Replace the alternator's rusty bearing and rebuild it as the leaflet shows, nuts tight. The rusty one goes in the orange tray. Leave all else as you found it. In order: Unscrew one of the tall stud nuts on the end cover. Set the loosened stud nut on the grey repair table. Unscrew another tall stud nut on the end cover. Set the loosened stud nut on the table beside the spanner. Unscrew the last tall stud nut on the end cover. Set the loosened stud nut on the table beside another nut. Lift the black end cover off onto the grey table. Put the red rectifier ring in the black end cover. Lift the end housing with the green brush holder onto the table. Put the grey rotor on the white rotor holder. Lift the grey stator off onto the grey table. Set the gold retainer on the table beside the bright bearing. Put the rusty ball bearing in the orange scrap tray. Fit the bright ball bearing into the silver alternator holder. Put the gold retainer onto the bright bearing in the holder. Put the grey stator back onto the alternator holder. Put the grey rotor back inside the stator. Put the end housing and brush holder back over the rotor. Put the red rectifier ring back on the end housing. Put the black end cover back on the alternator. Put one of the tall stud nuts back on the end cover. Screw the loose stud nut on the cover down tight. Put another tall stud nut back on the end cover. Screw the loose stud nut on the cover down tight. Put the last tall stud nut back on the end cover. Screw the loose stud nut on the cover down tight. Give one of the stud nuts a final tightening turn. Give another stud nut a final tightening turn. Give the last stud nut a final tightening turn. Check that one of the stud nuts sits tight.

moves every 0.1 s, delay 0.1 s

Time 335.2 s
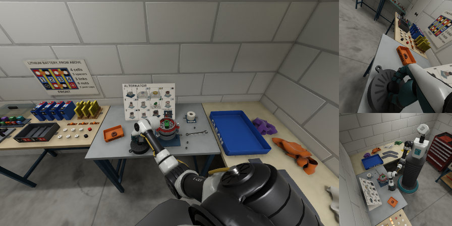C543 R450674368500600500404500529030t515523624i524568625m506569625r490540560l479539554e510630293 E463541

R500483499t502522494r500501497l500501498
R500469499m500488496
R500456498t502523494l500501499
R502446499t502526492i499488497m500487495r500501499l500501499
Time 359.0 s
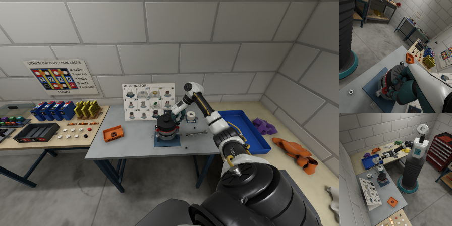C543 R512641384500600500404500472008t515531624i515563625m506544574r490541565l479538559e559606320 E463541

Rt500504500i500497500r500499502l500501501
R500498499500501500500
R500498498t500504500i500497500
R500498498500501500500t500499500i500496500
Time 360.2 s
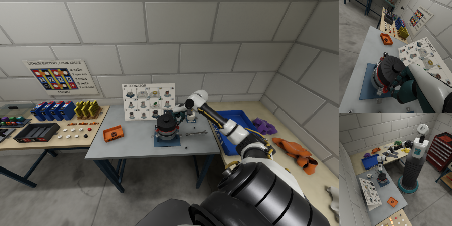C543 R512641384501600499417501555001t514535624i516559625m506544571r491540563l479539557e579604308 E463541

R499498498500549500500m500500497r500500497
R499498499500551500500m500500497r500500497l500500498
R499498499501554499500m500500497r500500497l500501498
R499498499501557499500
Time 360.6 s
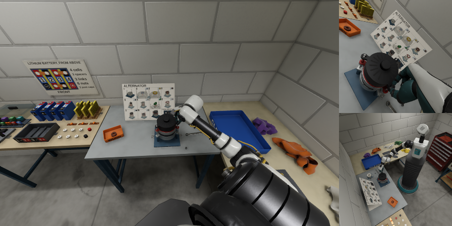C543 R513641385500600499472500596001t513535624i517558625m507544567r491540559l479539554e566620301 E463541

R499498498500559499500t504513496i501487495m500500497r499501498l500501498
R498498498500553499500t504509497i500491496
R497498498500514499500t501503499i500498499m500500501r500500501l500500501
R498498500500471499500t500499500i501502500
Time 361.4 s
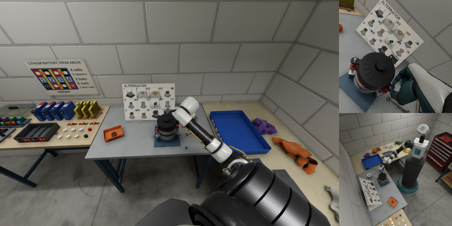C543 R513641385501600500458501591006t513532624i517561625m507544567r490540559l478540553e570616303 E463541

R497498499500449501500t501499500i499501500m500499504l500500502
R498498500500453501500i499501500m500499505
R499498500500454501500r500500502l500500502
R499498500499454500500t501500500r500500502
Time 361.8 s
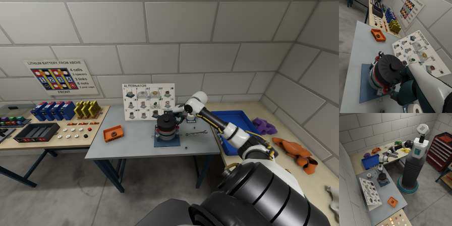C543 R512641384501600500410501543007t514531624i516562625m507543572r490540561l478540555e578604310 E463541

R499498500500453500500i499500500m500500502r500500502l500500502
R498498499500455501500t501503501i500497501m500500502r500500504l501499504
R498498498500462501500l501499503
R498498498500477500500t501504500i501495500
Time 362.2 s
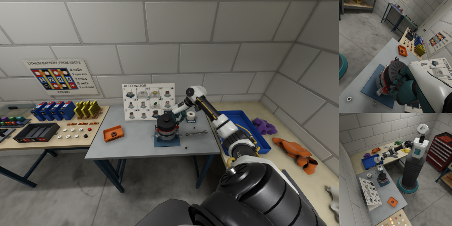C543 R512641384500600500401500485004t515532625i516561626m507543574r491540566l479539559e563606318 E463541

R499498499500502500500t501500500i501493500
R501498499500524499500i500493500
R502498498500539499500t500507498i500495498
R501499498500546500500t500513496i501490495m500500498r500500498l500500498
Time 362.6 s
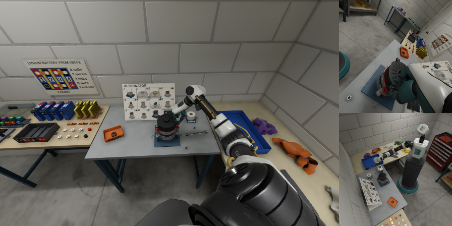C543 R512641384501600499400501507003t515533625i516558627m507543574r491540566l479539559e570605315 E463541

R501499499501548500500t501516495i503485493m500500497r500500497
R500498499501547500500t502513496m500500497l501500497
R499498499501547500500i503484494m500500497r500500497
R499498499501549500500i502485494m500500497r500500497l501501497
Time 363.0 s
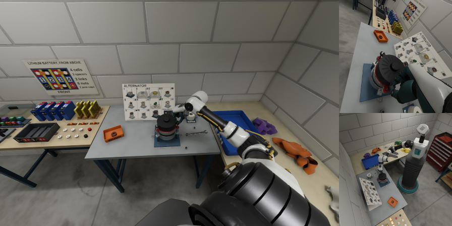C543 R512641384501600499425501566000t514535624i516558626m507543570r491540563l479539557e579606307 E463541

R499498499501552500500t503512496i502484494m500500497
R500498499501554500500i502485494m500500497r499500497l500500498
R500497499501556499500t503513496m500500497r499500497l500500498
R500498499500558499500
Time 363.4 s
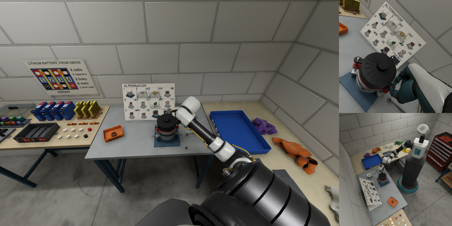C543 R513641384499600500490500599001t515535624i516557625m507544567r490540559l479540554e559624300 E463541

R499498498500554498500t501511497i502489496m500500498
R499497499500518498500t501504499i501496499m500500501r500500501
R499498499500475499500t500499500i500501500l500500501
R501498500500448500500t501497500i500503500
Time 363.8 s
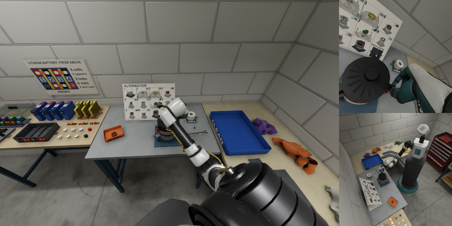C543 R514641385500600499517501599003t515533624i516558626m507544566r490539559l479540553e549628299 E463541

R501498499500442500500t500498500
R499498498500443500500
R497498498500446501500i499503500m500500501r500500501l501500501
R496498498499448501500m500500502r500500502
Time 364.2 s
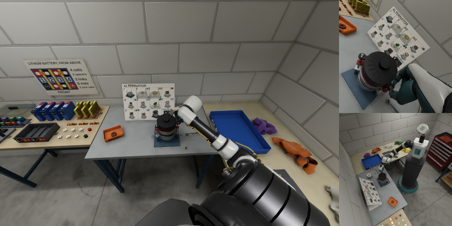C543 R512641384501600500443501582006t515531624i516562626m507544567r490539560l479540554e575612304 E463541

R497498499500452501500
R498497500500454501500m500500502r500500502l500500502
R499498500500454501500m500500502r500500502l500499502
R499498500499453501500m499500502r500500502l500499504
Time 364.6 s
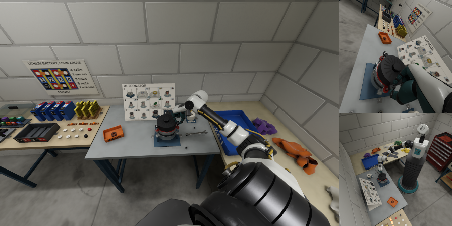C543 R513641384501600500405501530007t515531624i515563626m507543570r490539562l479540556e576604312 E463541

R498498500499455501500t500505500i501494500m499500505r500501504
R497497499500460501500
R498498498500475500500t500505500i501494500
R499498498500500500500t500502499i500498499
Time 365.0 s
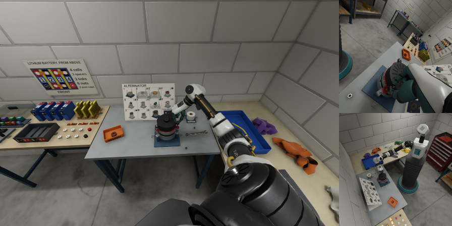C543 R512641384500600499402500478003t515533625i516559626m506543574r490540566l479539559e561606319 E463541

R501498499500523499500t501508498i501494498m500500499r500500499
R501498498501538499500t501514495i502489496m500500497r500500497l500500498
R501498498501545500500t501516495i502486495l501500497
R500498499501547500500t502514495m500500497r500500497
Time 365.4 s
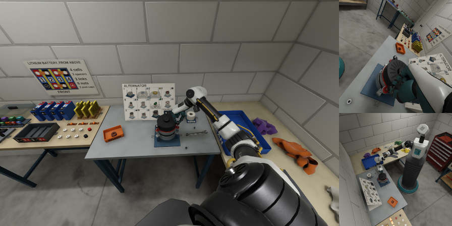C543 R512641384501600499402501522000t514536624i516559626m506544572r490540564l479539557e574604313 E463541

R499498499501547500500i502485494m500500497r500500497l501501497
R499498499501547500500m500500497r500500497
R499498499501549500500m500500497r500500497l500500498
R499498499501551500500t503514495m500500497r500500497l500500498
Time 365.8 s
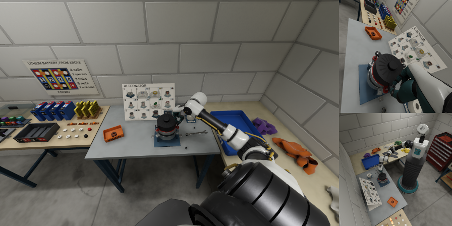C543 R512641384501600499436501577001t514535624i516558625m506544569r490540560l479540554e577609305 E463541

R500498499501554500500
R500498499501556500500i502486495m500500497r500501498l500501498
R499498499500559499500
R499498498500556499500t501513496i502489496
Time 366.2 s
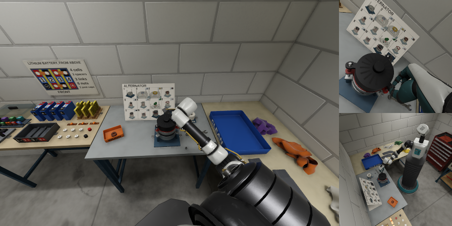C543 R513641385499600500508500600001t515534624i516557625m506544566r491541558l479540552e552627300 E463541

R498498498500523498500t501506499i501496499m500500501
R499498500500479499500t501499500i500501500r500499501l500499501
R501498500499450499500t501497500i499502500
R501498499499442500500t501498500i499503500
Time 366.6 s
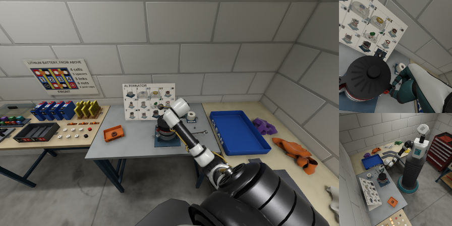C543 R514641385501600500499500600005t516532625i516559625m506544566r491540558l478540553e556626300 E463541

R499498498499443500500
R497498498500445501500
R496498498500449501500
R497498499500451501500
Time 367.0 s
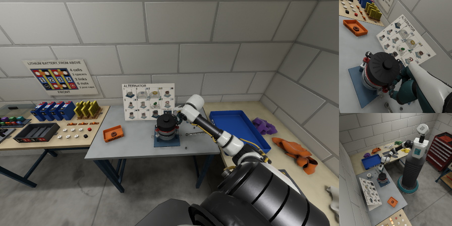C543 R512641384501600500431501572007t516531625i515561626m506544567r491540559l478540553e577608306 E463541

R498497500499453501500
R499498500499454501500i500501500m500500502r500500502l500500502
R499498500500453501500m500499503
R498498499500454501500m500500502
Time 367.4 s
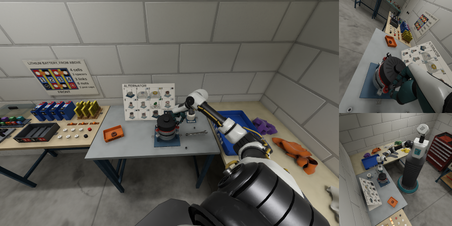C543 R513641384501600500401501516007t516531625i515562626m506544568r491540560l478540554e572605314 E463541

R498498499500460501500m500500502r500500502l501500501
R498498498500470500500m500500502l501500502
R499498498500483500500m500500502r500500502l500500502
Rm500500502r500500502
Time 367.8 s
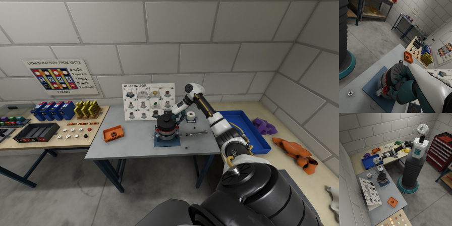C543 R512641384500600500404500473007t515531625i515562626m506544571r491540562l479539556e560606320 E463541

R501498498500499500500m500500502l500500502
Rm500500502r499500502
Rt499503500i500497500m500500502r499500503l500500503
Rt499506500i500495500m500500502
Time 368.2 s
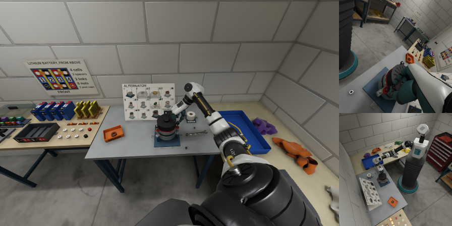C543 R512641384500600500404500472006t515532625i516562626m506544573r490540565l479539559e559606320 E463541

R499498499500501499500t500506500i501495500
Rt500501500i501494500
R499498498500502500500t501505498i501495498l501500499
R500498499500510500500t501511496i501491496m500500498r500501498l501500498
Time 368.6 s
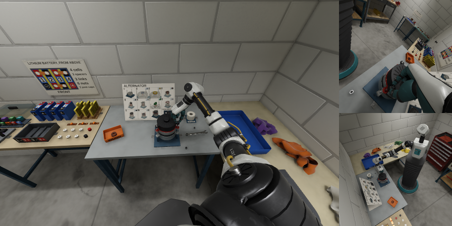C543 R512641384501600499404500474003t515533625i516558626m506543574r490540566l478539560e559606320 E463541

R501499499500520500500t502518494i502487495m500500497r500500497l501500497
R501498499501532500500i502487495m500500497
R501498499501541500500m500500497r500500497l501500497
R500498498501545500500t501515495i502486495m500500497r500500497
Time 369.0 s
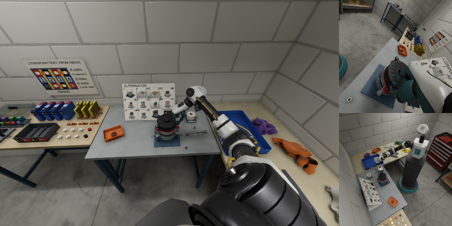C543 R513641384501600499401501513000t515536624i516558625m507544571r490540563l479540557e572605314 E463541

R499498499500547500500t501514495m500500497l500500498
R499498499500547500500m500500497r500500497l500500498
R499498499501547500500
R499498499501549500500m500500497r500501497l500501498
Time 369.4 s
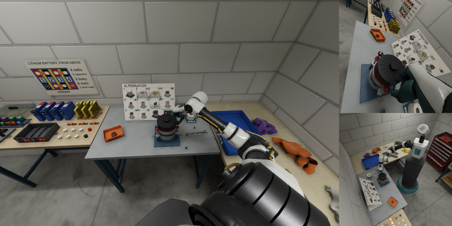C543 R512641384501600499430501571000t514536624i516558626m507544568r490540560l479540554e578607306 E463541

R500498499501551500500
R500498500500554500500t503514495m500500497r500501498l500501498
R500498499500556499500
R500498499500559499500
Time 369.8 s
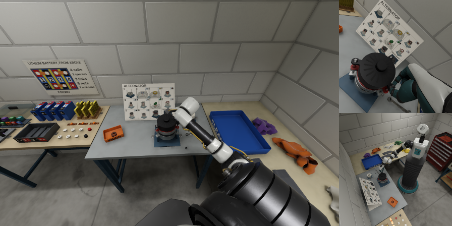C543 R513641384499600500496500600001t515535624i516558625m507544564r490541557l478541552e557625300 E463541

R499498498500546498500t501510497i502491497r500501499
R499498499500504498500t500503499i500498499r500500501
R500498500499465499500t500498500i500502500m500500501r500500501l500500501
R501498499499446500500t501497500i499504500
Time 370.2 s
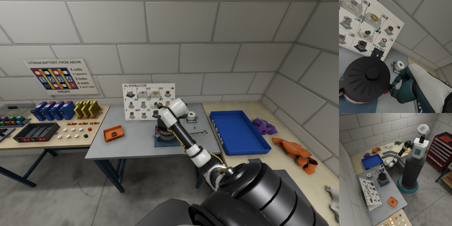C543 R514641385501600500511500599003t515533625i516558625m507544564r490541558l478541552e551628299 E463541

R500498499499443500500t500498500
R498499498500443500500
R497498498499446501500m500500502r500499502l500500501
R497498499499449501500i500501500m500498503r500499504l500500502
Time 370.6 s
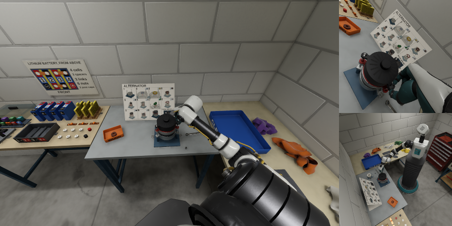C543 R512641384502600500438501579007t515531625i515562626m507544566r490541558l478541553e576611305 E463541

R498498500499453501500m500499503r500500503
R499498500500455501500m500499503r500500502
R499498500500454501500r500500502l500500502
R499498500499453501500t500502500i500498500m499501506r500500505l501498504
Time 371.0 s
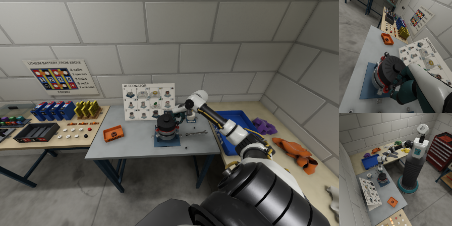C543 R513641384502600500403502526007t515531625i515563626m507542569r490540562l478541555e575604312 E463541

R498498499499456501500t500506500i501495500l501498505
R498497499500463501500i501494500
R498498498500483500500t500505500i501494500
R499498498500507500500t500504499i500496499
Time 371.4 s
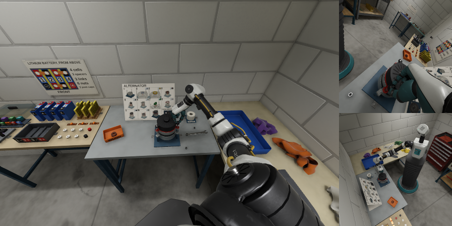C543 R512641384500600500402500478002t515534625i516559626m506544574r490540566l479539560e561606319 E463541

R501499498500528500500t500510496i501493497m500500498r500500498l500500498
R502499498501541500500t501516494i502489495m500500497r500500497
R501498499501546499500t502516494i502486495l501500497
R499498499501547500500i502485495m500500497r500500497l501501497
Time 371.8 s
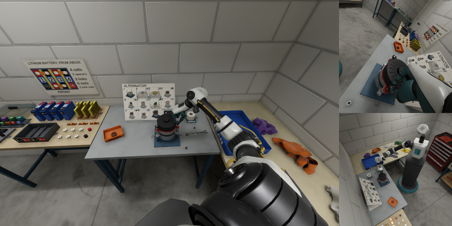C543 R513641384501600499404501526000t514536624i516559626m506544572r490540564l479539558e575604312 E463541

R498498499501547500500t503513496m500500497r500500497
R499498499501547500500m500500497r500500497l500500498
R499498499500549500500m500500497r500500497l500500498
R499498499500552500500
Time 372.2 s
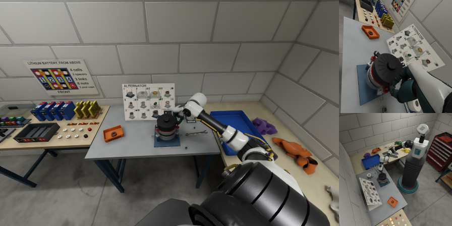C543 R513641384501600499440501580001t515536624i516558626m506544568r491540560l479540554e576611304 E463541

R499498499501555500500m500500497r500500497l500501498
R500498499501557499500
R500498499500559499500t502515495i502487495m500500497r499501498l500501498
R499498499500550499500t501511497i501491497r500501499
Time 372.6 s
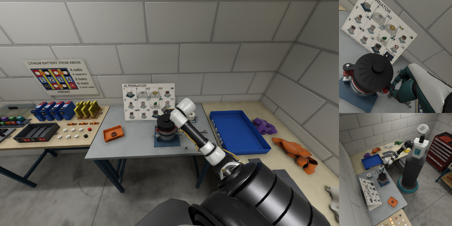C543 R513641385499600500514500599001t516535625i516558625m506544565r490540558l479541552e549628299 E463541

R499498499500509499500t500503499i500498499m500500501r500500501l500500501
R500498500500468499500t500499500i500502500
R501498499499446499500t501497500i500504500
R500498498499443500500t500497499i500505500
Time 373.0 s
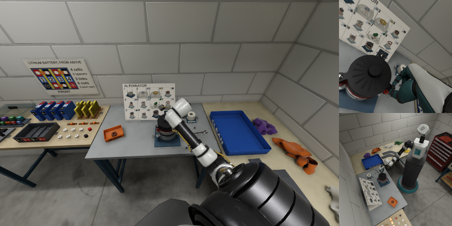C543 R514641385501600500493500600005t516532625i516560625m506544566r490540559l478541553e558625300 E463541

R498498498499444500500
R497498498499446501500t500499500m500500502r500500501l500499501
R496498499500449501500m500499503r500500502l501499502
R497498500500453501500m500499503l501499504
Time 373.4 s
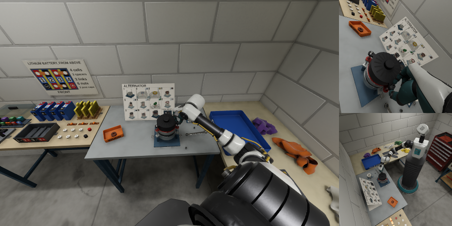C543 R512641384501600500427501568008t515530624i516563625m506544568r491540560l478540554e578607306 E463541

R498498500500455501500m500499504r500500502
R499498500499454501500i499499500r500500502l500500504
R499498500499452501500r500500502l500500502
R498498499500456501500t500506500i500495500m500501503r499500504l500500502
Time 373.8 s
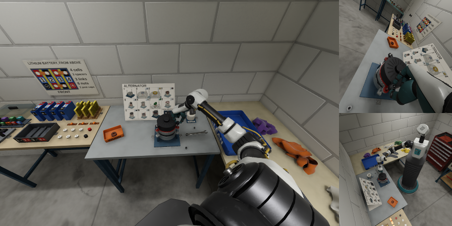C543 R512641384501600499401501511007t515530625i515563625m506543572r491540562l479539558e571605314 E463541

R498498499500462501500
R499498498500480500500t500506500i501495500
R499498498500504500500t500502499i500499499r500500501
R500498498500526499500t500507497i501494498m500500499
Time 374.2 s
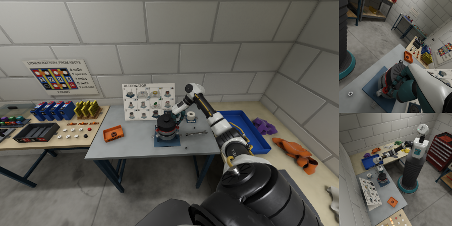C543 R512641384500600499402500482003t515533625i516559626m506544574r490540566l479539559e563606318 E463541

R501498498500540499500t501513495i502490496m500500497r500500497l500500497
R501498499501546500500t502516495i502486495l501500497
R500498499501547500500m500500497r500500497
R499498499501547500500t503513496m500500497r500500497l501501498
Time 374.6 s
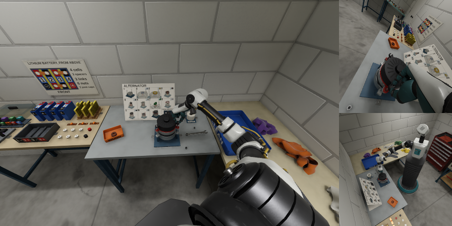C543 R512642384501600499408501540000t515536624i516559625m506544571r490540563l479539557e577604310 E463541

R499498499501547500500t502513496m500500497l501500498
R499498499501550500500m500500497r500500497l500500498
R499498499501552500500m500500497r500501497l500500498
R499498499501555500500
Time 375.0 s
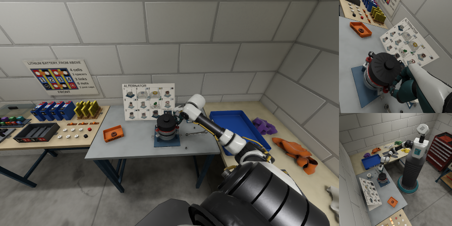C543 R512642384500600499454501589001t515535624i516558625m506544567r490540559l479540554e572615303 E463541

R500498499500557499500m500500497r500501498l500501498
R500498499500559499500
R499498499500552498500t501511497i501490497
R499498499500514498500t500504499i500497499m500500501l500499500
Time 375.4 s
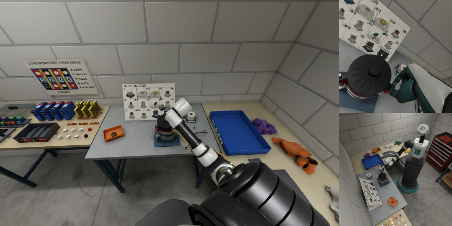C543 R513642384499600500530500596001t515535624i516558625m507544565r490541558l478541552e543630299 E463541

R500498500500471499500t500499500i500501500r500500501l500499501
R501498500500447500500t501497500i500503500
R501498498499443500500m500500501
R499498498499443500500
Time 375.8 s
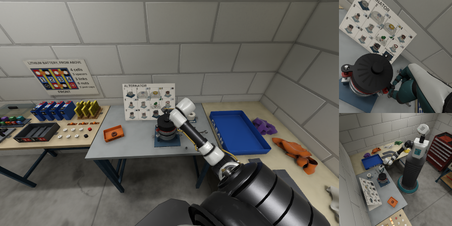C543 R513642385501600500476500597006t515531625i516560625m507544566r490541558l478540553e564621301 E463541

R497498498499445500500t500499500
R496498499500448501500m500500501r500500501l501500501
R497498499500453501500t500499500
R498498500500455501500m500500501r500500501
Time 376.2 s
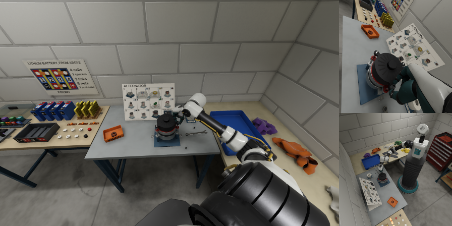C543 R512642384501600500418501557007t515531625i516562625m507544567r490541559l479540554e579605308 E463541

R499498500499454501500m500499503r500500502l500500502
R499498500499452501500i500501500m500499505r500498503l500500503
R498498499500455501500
R498498498500461501500r500500502
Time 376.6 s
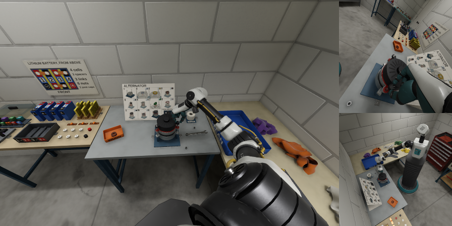C543 R512642384501600500400501497007t515531625i516563625m507543572r490539562l478540557e567606316 E463541

R498498498500472500500m500501502r500501503l500500502
R499498498500486500500
hold
Rr500500501l500500501
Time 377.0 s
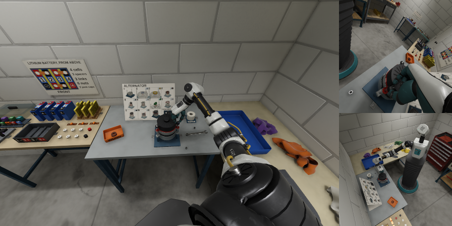C543 R512642384500600499404500472008t515531625i516563625m507544573r490540565l478540559e559606320 E463541

hold
Rt500505500i500496500m499500501l501499501
Rt500506500
Ri500496500
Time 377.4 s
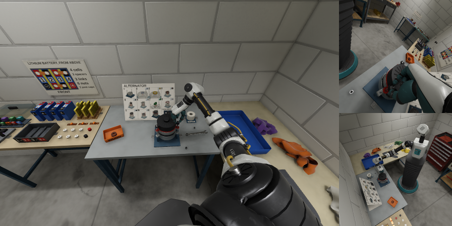C543 R512641384500600499404500473004t515533625i516560625m506544574r490540566l479539560e559606320 E463541

R499498499500501500500t500500499i500495500
R499498499500503500500t500503499i500499500
R500498499500512500500t501509498i501495498m500500499l500500499
R501498499501523499500t501515496i502491496m500500497r500500498l500500498
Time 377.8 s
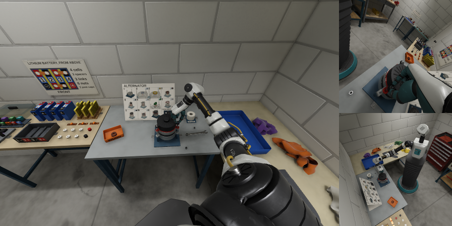C543 R512641384500600499402500479002t515534625i516558626m506544574r490540566l479539560e561606319 E463541

R501498499501534499500t501517495i502487495r500500497l501500497
R500498499501542500500m500500497
R500498499500546500500i502486495m500500497r500500497l501500497
R499498498500547501500m500500497r500500497
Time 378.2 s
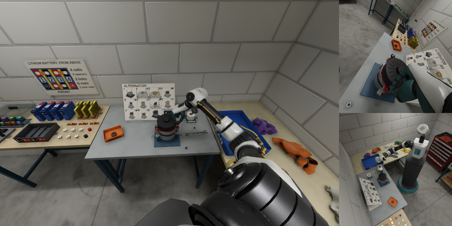C543 R513641384501600499405502533001t515536625i516559625m506544571r491540562l480539556e576604311 E463541

R499498499501546501500m500500497l500500498
R499498499501547500500t502514495m500500497r500500497l500500498
R499498499500550500500
R500498500500552500500m500500497r499501498l500501498
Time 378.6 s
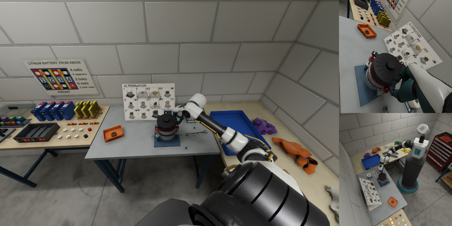C543 R512641384500600499446501584001t515536624i516559625m506544567r491539559l479539554e575612304 E463541

R500498500500554499500
R500498499500557499500m501500497r499501499
R500498499500560499500t502515495r500501499l500501499
R499498499500539499500t501509498i501493498m500500499
